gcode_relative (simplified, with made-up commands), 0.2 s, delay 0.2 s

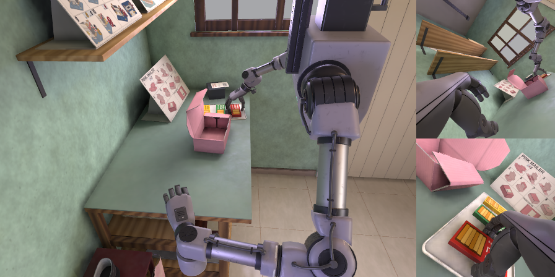R 316 -652 820, 0 0 -100, 98 18 0, 64, tips 16 7 125, 24 86 125, 5 86 125, -14 86 122, -36 83 109. L 419 242 972, 33 -72 -61, -25 56 -79, 51, tips 15 -14 125, 24 -80 125, 5 -80 125, -14 -81 122, -35 -81 109. Base. Camera 214 819 1653, 15 -80 -58, -99 -16 -4

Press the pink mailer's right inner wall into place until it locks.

T1 G91 G1 X3.2 Y8.1 Z34.6 A1.4 B2.1 C2.6 S80.9
T1 M100 (thumb) -0.5 -6.9 0.0
T1 M100 (index) 1.1 7.4 0.0
T1 M100 (middle) 0.0 7.4 0.0
T1 M100 (ring) -1.1 7.4 0.0
T1 M100 (little) -1.4 5.5 -1.5
T2 G91 G1 X0.0 Y0.0 Z0.0 A0.0 B0.0 C0.0 S51.4
